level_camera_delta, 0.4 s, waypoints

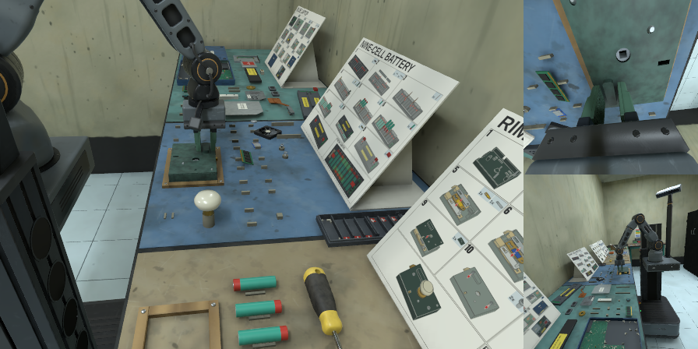R -122 381 777, 0 100 1, -99 0 -15, 24. Base. Camera 1225, 2 51 86, 100 -4 0

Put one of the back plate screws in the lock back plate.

R500484499500500500500 B500500500
